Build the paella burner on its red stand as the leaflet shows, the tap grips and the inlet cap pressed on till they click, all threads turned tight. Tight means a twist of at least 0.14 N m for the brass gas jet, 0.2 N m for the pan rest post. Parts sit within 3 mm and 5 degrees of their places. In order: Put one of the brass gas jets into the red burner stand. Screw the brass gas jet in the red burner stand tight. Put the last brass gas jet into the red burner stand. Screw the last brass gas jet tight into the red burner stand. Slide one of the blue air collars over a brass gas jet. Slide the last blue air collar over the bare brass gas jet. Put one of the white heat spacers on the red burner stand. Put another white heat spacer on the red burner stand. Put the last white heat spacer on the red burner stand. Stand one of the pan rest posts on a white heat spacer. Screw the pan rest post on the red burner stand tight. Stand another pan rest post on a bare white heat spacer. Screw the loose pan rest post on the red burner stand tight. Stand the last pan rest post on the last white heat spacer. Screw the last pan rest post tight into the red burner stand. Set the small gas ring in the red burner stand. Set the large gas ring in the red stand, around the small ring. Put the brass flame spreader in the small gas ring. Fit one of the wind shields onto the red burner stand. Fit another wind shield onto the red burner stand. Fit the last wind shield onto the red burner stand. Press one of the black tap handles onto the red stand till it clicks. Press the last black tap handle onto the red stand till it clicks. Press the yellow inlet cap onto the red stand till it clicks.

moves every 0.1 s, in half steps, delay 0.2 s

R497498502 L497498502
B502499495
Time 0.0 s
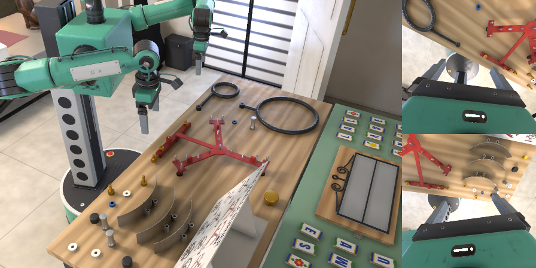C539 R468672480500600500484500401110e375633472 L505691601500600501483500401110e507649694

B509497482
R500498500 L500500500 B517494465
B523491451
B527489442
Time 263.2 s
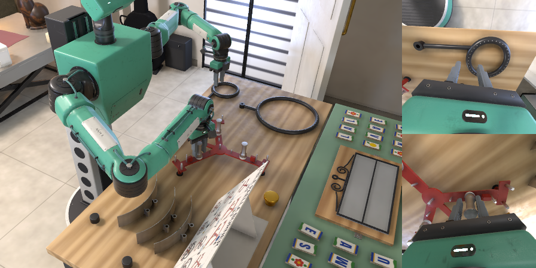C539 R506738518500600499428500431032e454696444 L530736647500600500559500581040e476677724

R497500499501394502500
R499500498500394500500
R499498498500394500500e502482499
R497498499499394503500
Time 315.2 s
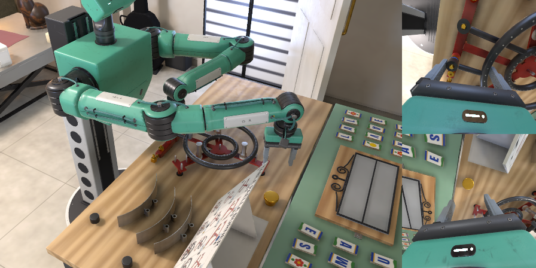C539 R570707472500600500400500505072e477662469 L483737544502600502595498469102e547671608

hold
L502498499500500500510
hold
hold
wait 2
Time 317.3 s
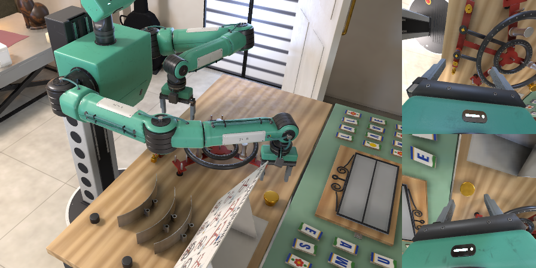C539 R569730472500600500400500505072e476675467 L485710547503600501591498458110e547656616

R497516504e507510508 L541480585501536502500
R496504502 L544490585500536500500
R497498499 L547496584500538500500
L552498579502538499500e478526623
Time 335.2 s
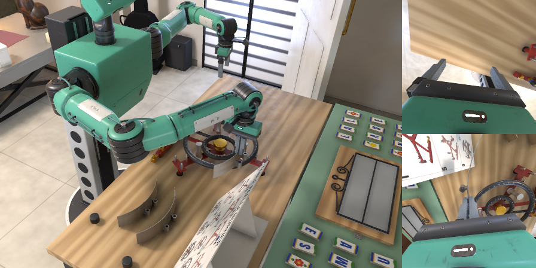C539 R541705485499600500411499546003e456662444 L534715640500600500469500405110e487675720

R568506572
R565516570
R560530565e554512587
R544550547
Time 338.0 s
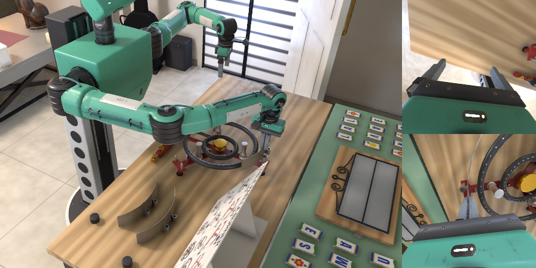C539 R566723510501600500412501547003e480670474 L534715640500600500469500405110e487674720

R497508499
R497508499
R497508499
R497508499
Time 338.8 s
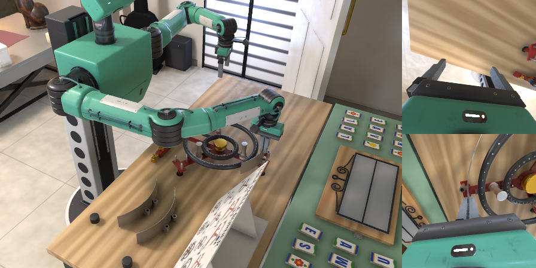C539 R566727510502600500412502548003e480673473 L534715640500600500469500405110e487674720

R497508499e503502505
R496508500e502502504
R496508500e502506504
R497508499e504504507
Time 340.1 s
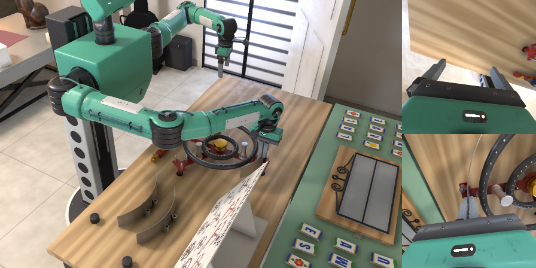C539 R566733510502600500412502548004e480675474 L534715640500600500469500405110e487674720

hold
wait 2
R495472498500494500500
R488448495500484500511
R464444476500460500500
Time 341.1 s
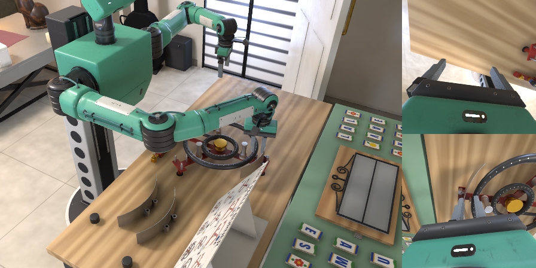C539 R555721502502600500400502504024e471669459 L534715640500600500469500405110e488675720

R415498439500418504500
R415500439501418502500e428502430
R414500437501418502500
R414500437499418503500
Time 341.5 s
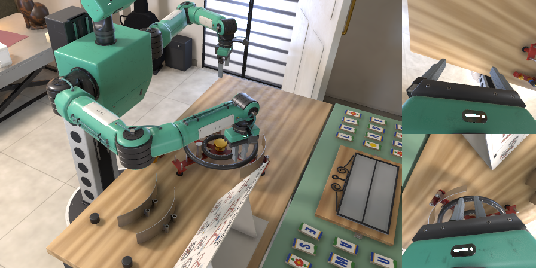C539 R539720490502600501413502451024e460670446 L534715640500600500469500405110e487675720

R414502437500418504500
R414500437500418504500
R414500437499418503500
R414500437501420502500e409500458
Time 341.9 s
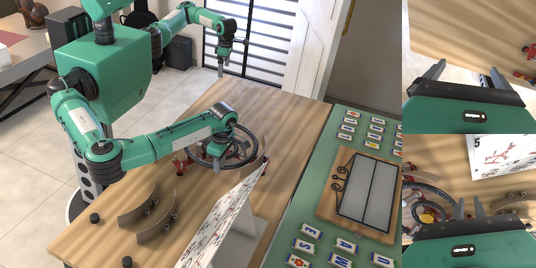C539 R520720477500600501458501409024e442671432 L534715640500600500469500405110e487674720

R414500437501418502500
R417500438500418500500
R417502438499418503500
R417510438499420503500
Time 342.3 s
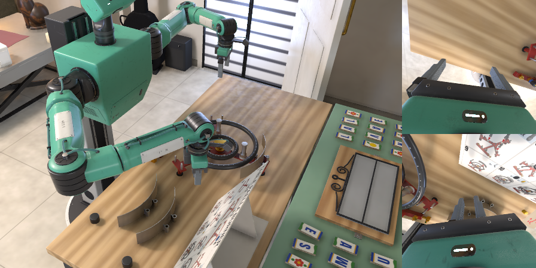C539 R500720461501600501528501404024e416672421 L534715640500600500469500405110e487675720

R419520442501420502500e406506485
R430534451500424500500
R449544464500434500500
R471546479500458500500
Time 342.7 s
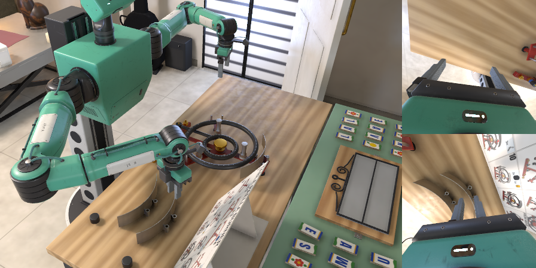C539 R484724450500600501573500431024e400674418 L534715640500600500469500405110e487675720

R490538494500480500500
R498520501
R498506501
hold
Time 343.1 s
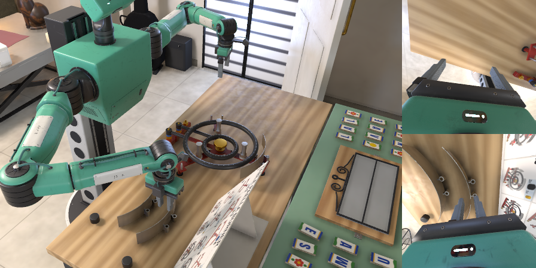C539 R479733446500600501589500454024e391677417 L534715640500600500469500405110e488674720

hold
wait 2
R501498502
hold
hold
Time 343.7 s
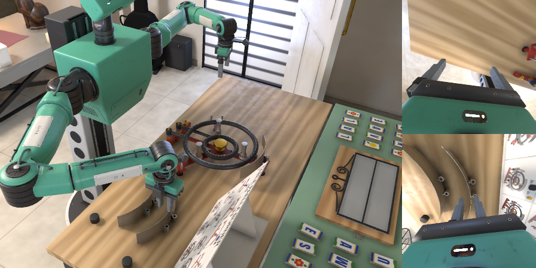C539 R479733446500600500589500454024e391677417 L534715640500600500469500405110e488674720

hold
R503518501500502500500
R506538503498506501500
R505542502
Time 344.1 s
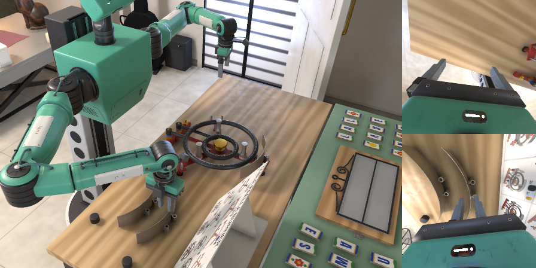C539 R479734447500600500589500453024e391677417 L534715640500600500469500405110e488674720

R503536501
R498528501
R497520499
hold
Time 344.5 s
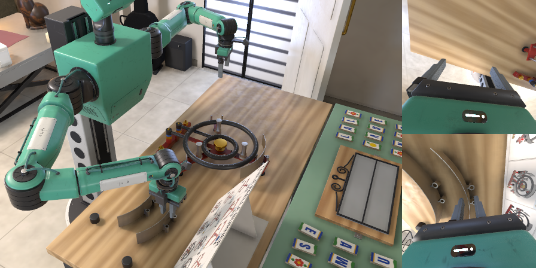C539 R481743447499600500587500451024e394681418 L534715640500600500469500405110e488674720

R498502501
hold
hold
R497498499500500500476
hold
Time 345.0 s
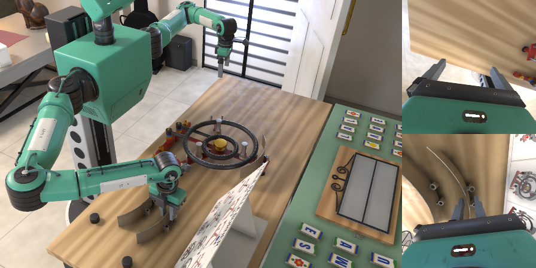C539 R481745447500600500587500451024e394682418 L534715640500600500469500405110e488674720

hold
hold
hold
hold
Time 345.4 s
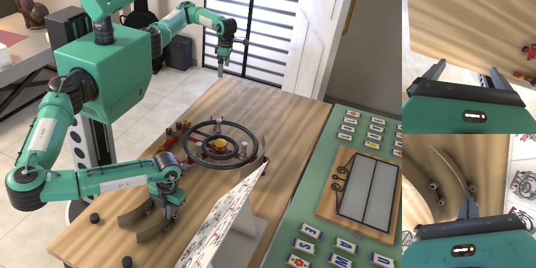C539 R481745447500600500587500451003e394682418 L534715640500600500469500405110e488674720

R498474501
R498448501e499476498
R498428501500504500500
R497422504500510500500
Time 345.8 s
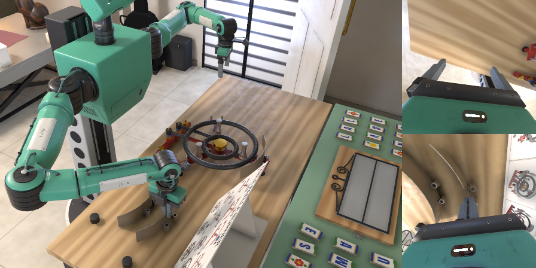C539 R481739447500600500587500451003e393679417 L534715640500600500469500405110e488674720

R500434509500522500500
R501452515500532500500
R502464524500534500500
R503470530500536500500
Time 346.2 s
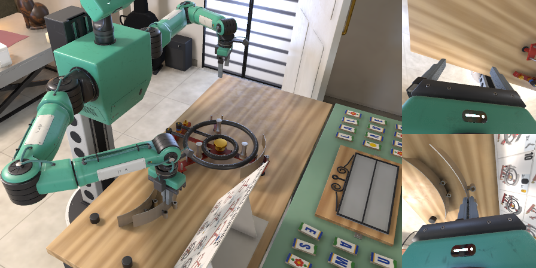C539 R481727448500600500581500441003e394676417 L534715640500600500469500405110e487674720

R503476535500536500500
R505478538500536500500
R503482539499536498500
R504486541501534497500e525486505
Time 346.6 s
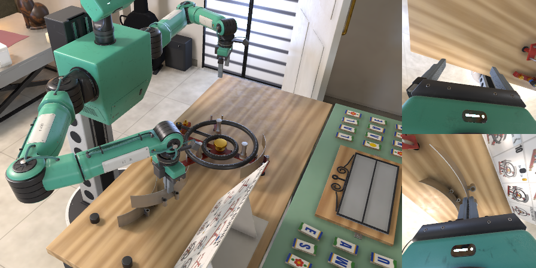C539 R482720456499600500558500419003e399673418 L534715640500600500469500405110e488674720

R504488541502536499500 Le502498499
R504488541500536500500
R504490541500534500500
R504492541500536500500
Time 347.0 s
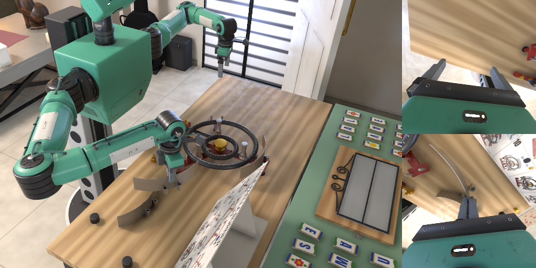C539 R483718464500600500537500407003e403671418 L534715640500600500469500405110e488675720

R504492541500536500500
R504492541502534499500
R504492541501534497500
R504494541499536498500
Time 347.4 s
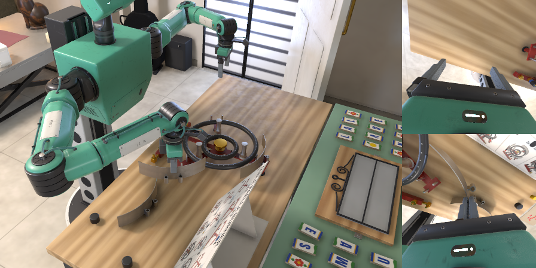C539 R485717473499600500510500401003e409670419 L534715640500600500469500405110e487674720

R505494543500536500500
R503494544502536499500
R504496541502536499500
R503496539500536500500
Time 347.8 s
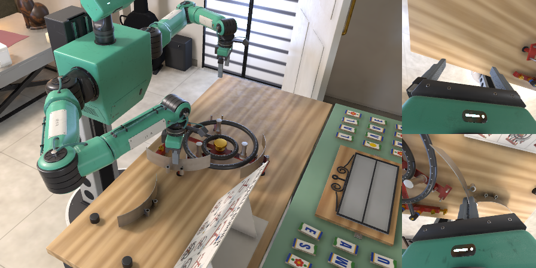C539 R486716483500600500483500402003e417669421 L534715640500600500469500405110e487674720

R504496541500534500500
R504496541500534500500
R502498542499536498500
R502500542501536497500
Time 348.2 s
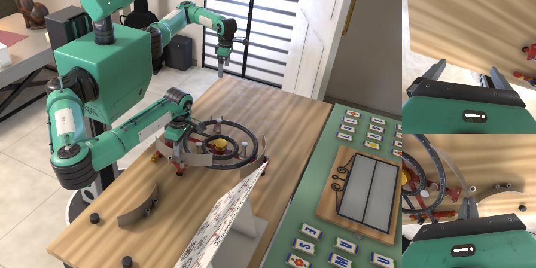C539 R488715492500600500457500410003e424667424 L534715640500600500469500405110e487674720

R504504541502536499500
R504506541502536499500e535492518
R503512539500536500500
R502518533500534500500
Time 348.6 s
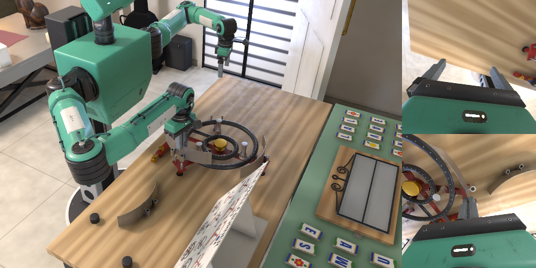C539 R489716503500600500431500428003e434666428 L534715640500600500469500405110e487674720

R500526521501526497500
R498528508501518497500
R498516501
R498504501500502500500
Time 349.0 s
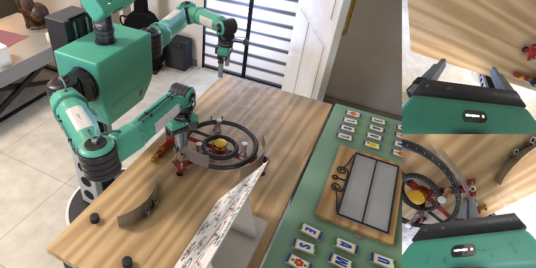C539 R490721508500600500418500443003e439667430 L534715640500600500469500405110e488674720

hold
hold
hold
hold
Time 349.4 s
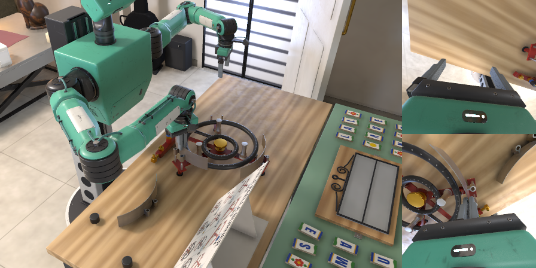C539 R490723508500600500417500445003e439668431 L534715640500600500469500405110e487674720

R496498497
hold
R496498497
hold
hold
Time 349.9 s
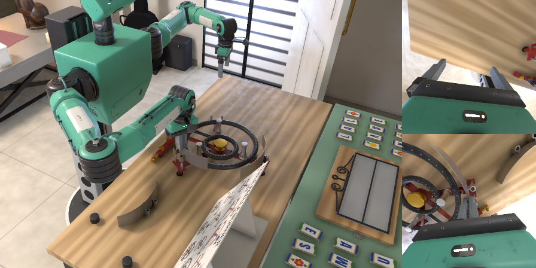C539 R490723508500600500417500445003e439668430 L534715640500600500469500405110e487674720

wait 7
R499500498502502504500
R499504498
R499508498
R497508499
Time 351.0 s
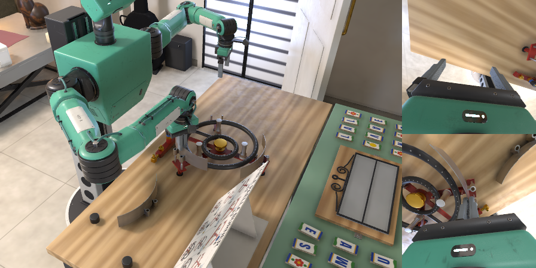C539 R490723507498600501416499446003e439669430 L534715640500600500469500405110e487674720

R496508500
R496508500
R497508499
R497508499
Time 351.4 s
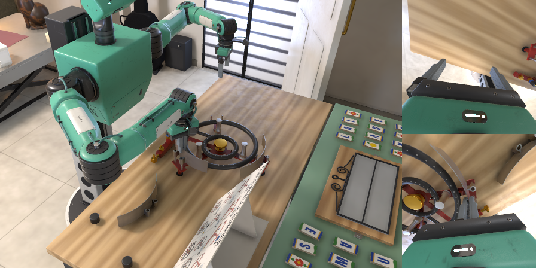C539 R490726507499600501416499446003e439670430 L534715640500600500469500405110e487674720

R498508501
R498508501
R497508499
R497508499500500500500
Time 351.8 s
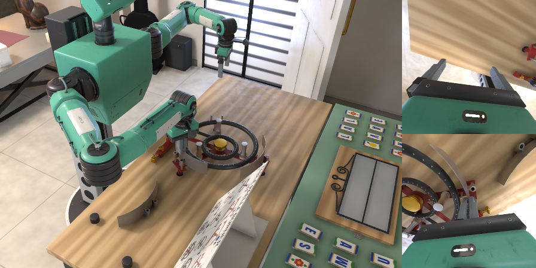C539 R490728508498600501416499446003e439671430 L534715640500600500469500405110e487674720

R497508499
R497508499
R497508499
R497508499
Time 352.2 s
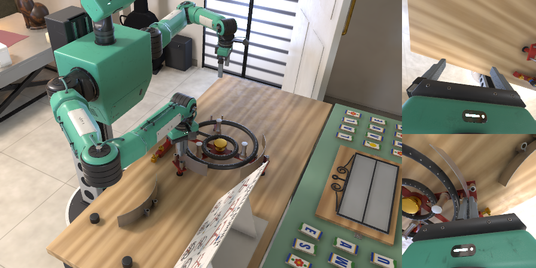C539 R490730508498600501416499446003e439673430 L534715640500600500469500405110e487674720

R497508499
R497506499
hold
hold
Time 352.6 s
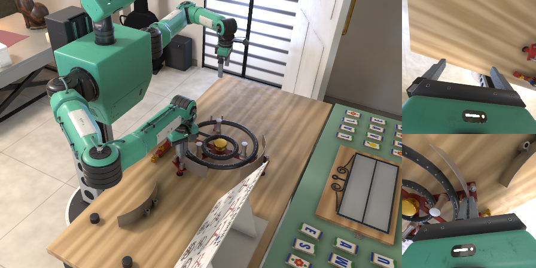C539 R490732507498600501416499446003e439674430 L534715640500600500469500405110e487674720

R497498499500500500510
hold
hold
hold
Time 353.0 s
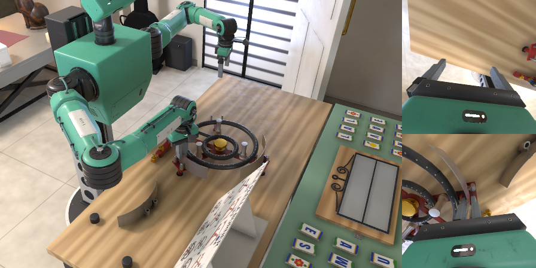C539 R490733507498600501416499446013e439674430 L534715640500600500469500405110e487674720

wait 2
R497472499500504500500
R493446492500512500511
R476440463499528498500e457462480
R458450434499544498500
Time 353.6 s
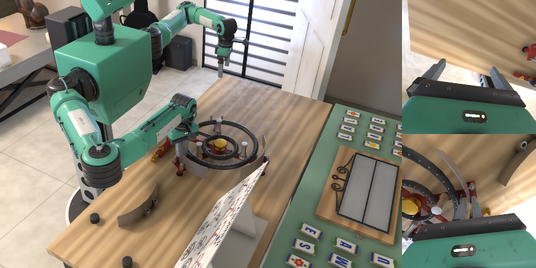C539 R490728507498600501415499448013e439673430 L534715640500600500469500405110e487675720

R445470416501552497500
R443486411500554500500
R443496408500554500500
R444502410499554498500
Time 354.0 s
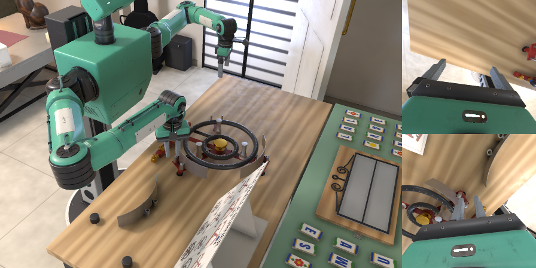C539 R480720492500600501402500479024e423667423 L534715640500600500469500405110e487674720

R442510409497554499500
R444518412498554501500e391510493
R452534424500550500500e407510500
R462548439499544498500
